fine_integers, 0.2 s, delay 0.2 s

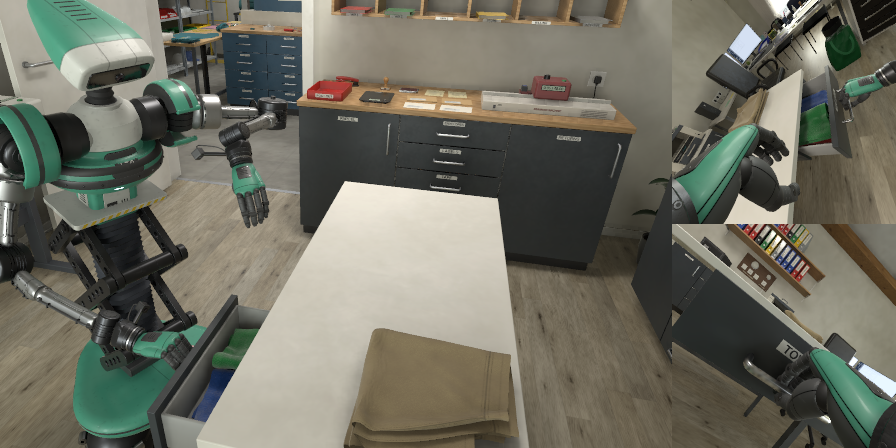R 531 -134 666, 56 27 -79, 71 35 62, 0, tips 15 41 124, 23 48 123, 4 44 123, -12 45 120, -27 56 109. L 450 136 932, 12 6 -99, -83 55 -7, 41, tips 15 -19 124, 21 -74 125, 4 -75 125, -12 -75 122, -27 -77 109. Base. Camera 1334 -597 1520, -55 69 -47, 77 64 2
53121,-13379,66578,14167,22715,7820,0,1527,4120,12356,2292,4803,12340,403,4433,12259,-1169,4545,11957,-2717,5551,10903,44959,13641,93194,-14297,26423,-86,4055,1514,-1894,12446,2078,-7443,12532,397,-7455,12531,-1237,-7477,12168,-2748,-7685,10876,0,0,0

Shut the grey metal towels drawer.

57476,-11525,67033,14180,22651,7817,42,1946,7114,10861,2003,3805,11838,452,4095,12013,-1161,4499,11929,-2685,5394,10837,44972,13709,93157,-14302,26433,-97,4099,1527,-1903,12448,2107,-7499,12582,399,-7522,12553,-1242,-7413,12171,-2782,-7634,10897,4,1,0
